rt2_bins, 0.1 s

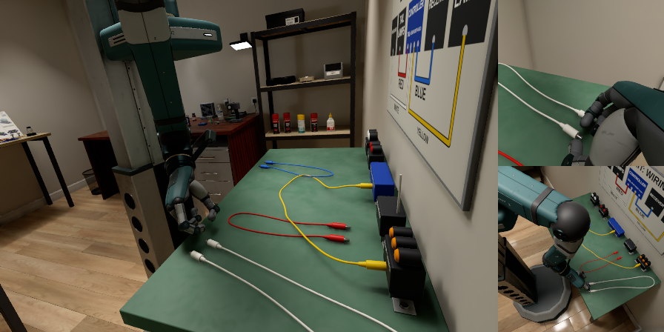R 374 -217 28, 58 12 -81, 21 -98 0, 11, tips 18 28 107, 18 65 108, 6 44 75. Base. Camera 716 -506 298, -58 75 -33, 81 57 -12

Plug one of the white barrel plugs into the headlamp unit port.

0 134 125 125 128 129 130 225 128 128 128 128 128 128 128 128 128 128 128 128
